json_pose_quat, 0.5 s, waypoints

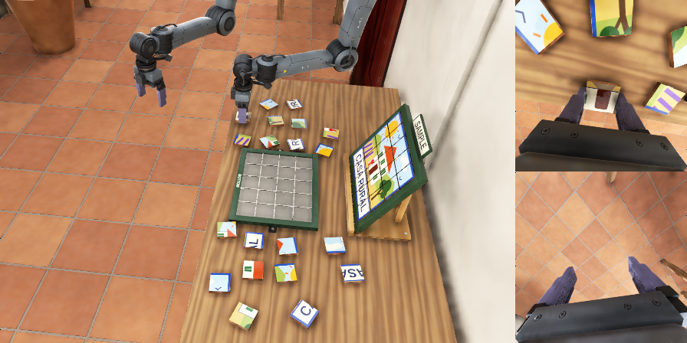R 539 -293 945, 0 0 -100, 0 100 0, 94. L 340 -26 871, 0 0 -100, 86 51 0, 54. Base. Camera 1393 754 1873, -59 -39 -71, -58 81 3
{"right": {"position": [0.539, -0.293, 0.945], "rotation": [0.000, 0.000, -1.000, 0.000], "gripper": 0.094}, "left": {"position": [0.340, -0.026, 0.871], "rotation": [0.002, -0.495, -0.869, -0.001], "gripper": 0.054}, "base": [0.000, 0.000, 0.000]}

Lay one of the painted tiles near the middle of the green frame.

{"right": {"position": [0.540, -0.293, 0.945]}, "left": {"position": [0.352, -0.011, 0.890], "rotation": [0.002, -0.419, -0.908, -0.001], "gripper": 0.044}}
